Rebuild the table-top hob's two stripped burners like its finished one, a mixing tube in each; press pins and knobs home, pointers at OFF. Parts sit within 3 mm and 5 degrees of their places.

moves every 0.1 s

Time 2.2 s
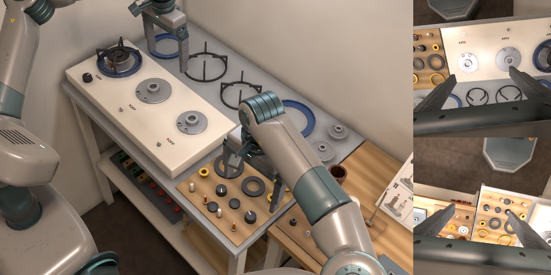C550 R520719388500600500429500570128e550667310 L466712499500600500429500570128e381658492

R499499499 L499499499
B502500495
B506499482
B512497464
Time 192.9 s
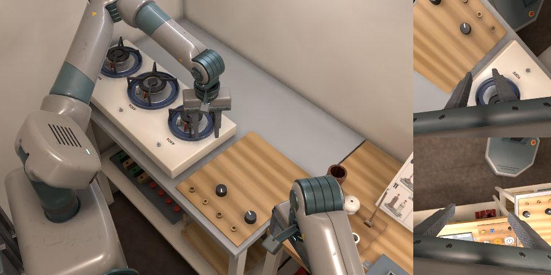C550 R537719340500600500456500590128e541670258 L496753456499600501400499491048e428667509

L541525429500488499500e583491462
L541525428499488499500e581496457
L541525428499488499500e578500453
L541525429499488499500e574505449
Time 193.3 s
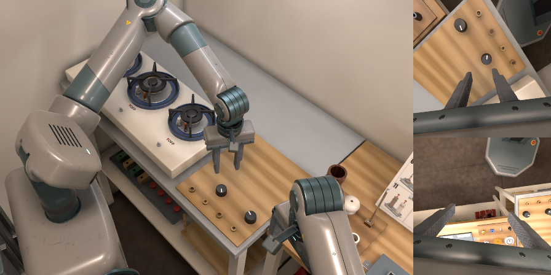C550 R537719340500600500456500590128e541670258 L510761432499600501403499477048e456664494

L540525430499488499500e569509446
L539524433499489499500e562512446
L532520443499491499500
L524515457499493499500
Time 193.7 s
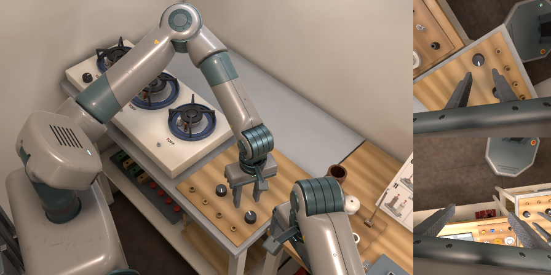C550 R538719340500600500456500590128e541670257 L523769410499600501406499465048e478667475

L514508475
hold
hold
L499500500500499499500
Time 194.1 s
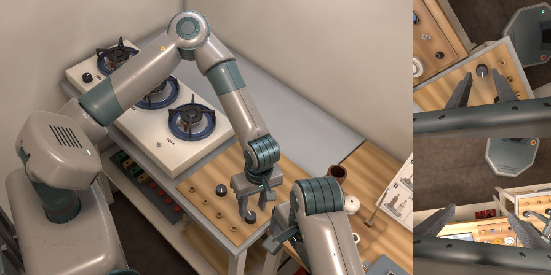C550 R537719340500600500456500590128e541670258 L526771405499600500407499463048e483669470

hold
hold
hold
L499499501
hold
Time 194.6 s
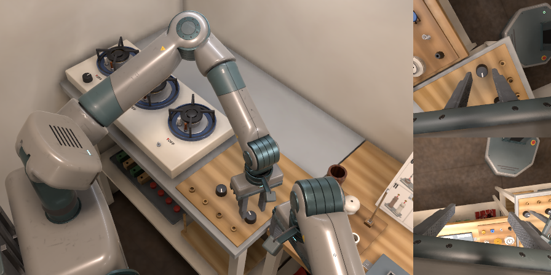C550 R537719340500600500456500590128e541670257 L526771405500600500408500462048e483668470

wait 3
L499499501
hold
hold
L498510502
L498520502
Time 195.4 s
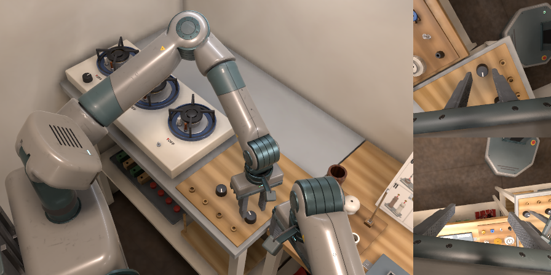C550 R537719340500600500456500590128e541670257 L526772406500600500408500462048e483669470

L498527502
L498526501
L498517501
hold
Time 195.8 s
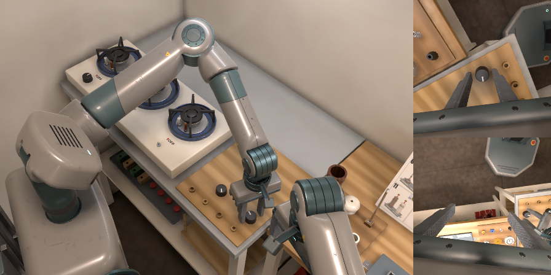C550 R538719340500600500456500590128e541670257 L526781406499600500408500462048e485674470

L499501500
hold
L499500500500500500460
L499500500500500500460
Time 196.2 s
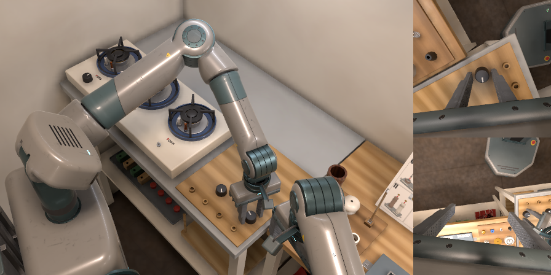C550 R537719340500600500456500590128e541670257 L526781406500600500408500462033e486675470

L499499500500500500467
hold
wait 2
L498485501e496490500
L496470503500501500500
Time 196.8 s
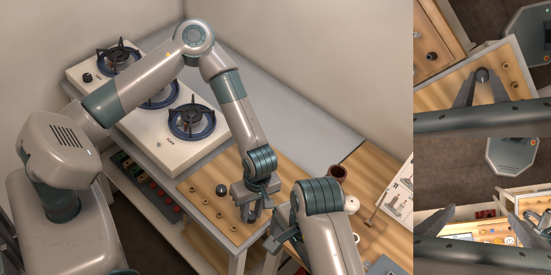C550 R538719340500600500456500590128e541670257 L526779406500600500407500462032e485674470

L483460515500506499500
L467462530500511500500
L451472545500516500500e450485548
L443482554500519501500e442492555
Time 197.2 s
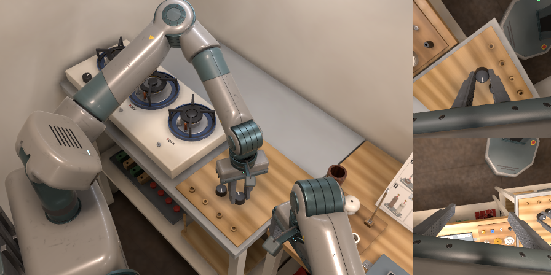C550 R537719340500600500456500590128e541670257 L515767416501600500403501475032e474666479

L438489558500520501500e436498556
L437491558500521501500e430503555
L436492558500521501500e424507551
L436493558501521501500e417513550
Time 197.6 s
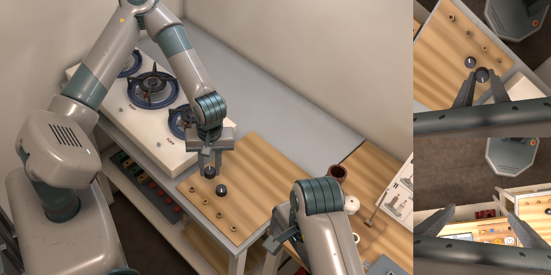C550 R537719340500600500456500590128e541670257 L494764436501600500400501499032e450666499

L436492559501521501500e411518544
L436492559501521501500e405523539
L436492559501521501500e399529532
L436492558501521501500e397536524
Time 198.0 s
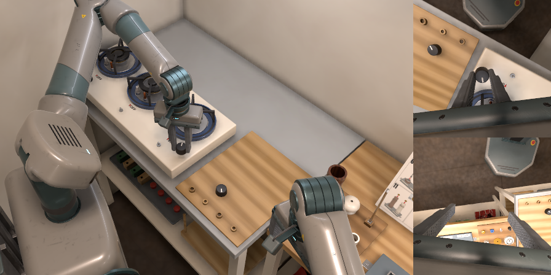C550 R537719340500600500456500590128e541670257 L472761457501600500403501524032e417673513

L436493558501521502500e395546517
L436492558501521502500e397554507
L436492558501521502500e400562498
L436492558501521501500
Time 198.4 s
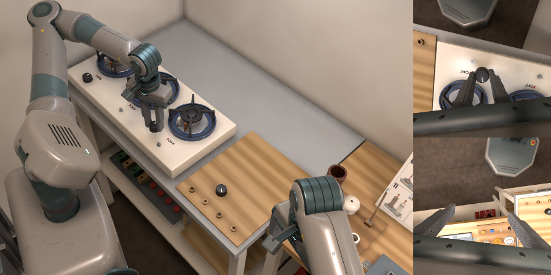C550 R537719340500600500456500590128e541670257 L451758477501600499412501548032e380691517

L436492558501521501500
L437494558501521501500
L439498555501521502500
L444505550501519502500e451543471
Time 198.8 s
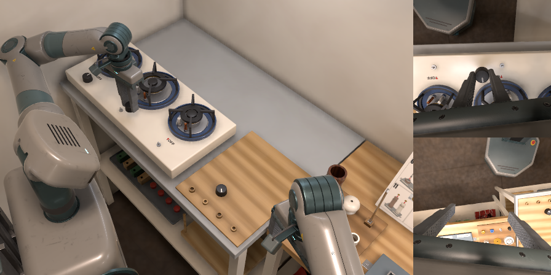C550 R537719340500600500456500590128e541670257 L431757496502600499427502568032e353716509

L458516537501514502500e461522475
L474523522e472505482
L488519510e483497490
hold
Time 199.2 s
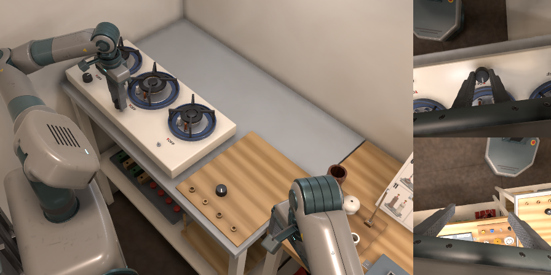C550 R537719340500600500456500590128e541670258 L422764504500600499433500574032e342722502

hold
L499500499
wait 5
L500499499
L501499498
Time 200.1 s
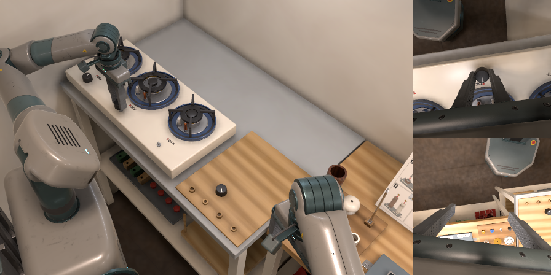C550 R537719340500600500456500590128e541670258 L422764504500600500433500574032e341722501

hold
hold
hold
hold
L499500499500499500500
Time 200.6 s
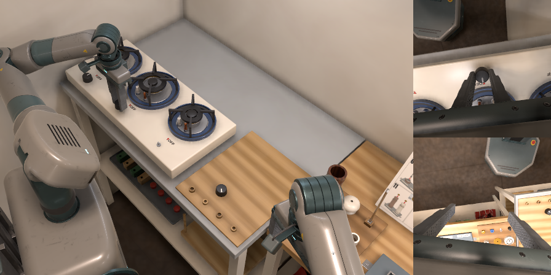C550 R537719340500600500456500590128e541670258 L422764504500600500433500574032e341721502

L499502498
L499503498e497495499
L499504499e497494499
L499504499
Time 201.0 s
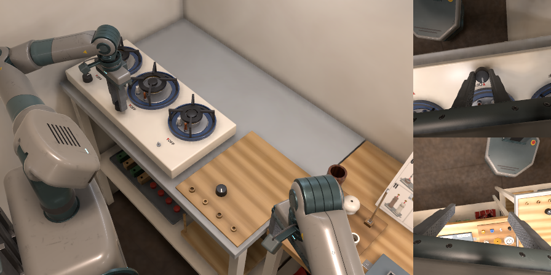C550 R537719340500600500456500590128e541670258 L422766504500600500433500574032e340720501

L499504499
L500502499
L499502499
hold
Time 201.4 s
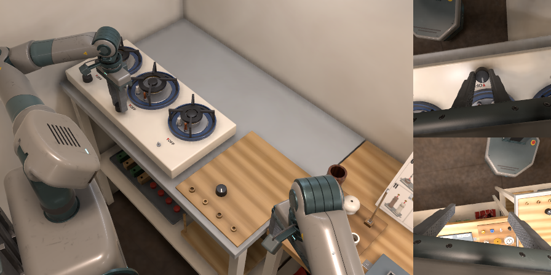C550 R537719340500600500456500590128e541670258 L422767504500600500433500574032e340720501

hold
hold
L499508499
L499516499
L499515499
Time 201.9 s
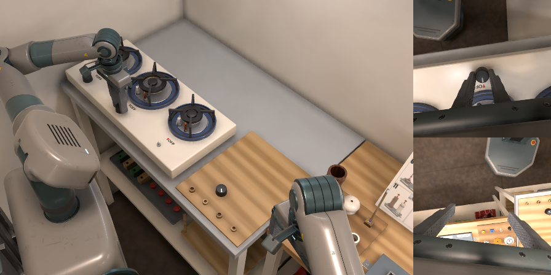C550 R537719340500600500456500590128e541670258 L422769504500600500433500574032e339720500

L499511499
L499504499
L499498499
L499496499
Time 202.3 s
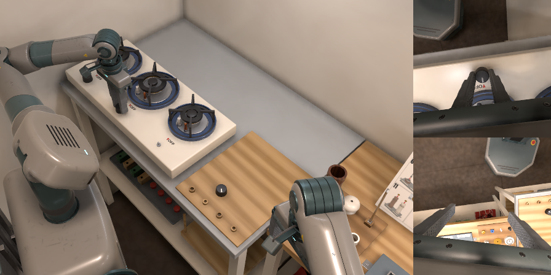C550 R537719340500600500456500590128e541670258 L422769504500600500433500574032e339720501

hold
hold
hold
hold
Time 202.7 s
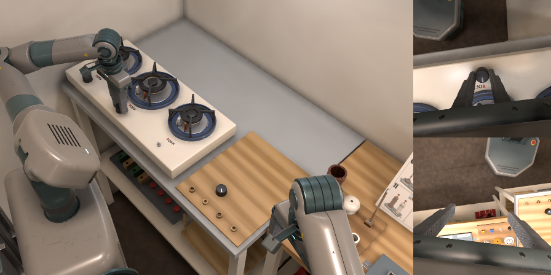C550 R537719340500600500456500590128e541670258 L422769504500600500433500574032e339720501

hold
L499496499500500500512
hold
hold
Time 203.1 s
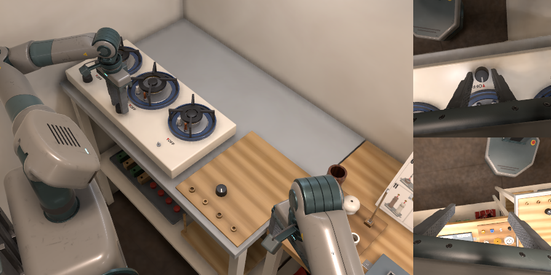C550 R537719340500600500456500590128e541670258 L422768504500600500433500574044e339720501

hold
hold
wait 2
L499487498
L501475497
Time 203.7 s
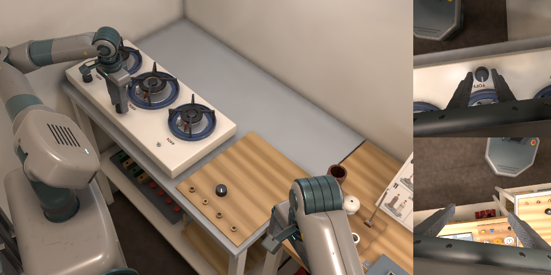C550 R537719340500600500456500590128e541670258 L422766504500600500433500574044e340720501

L510462489500504500500
L522459479500510501500
L537467465500517503500
L549480454500523504500
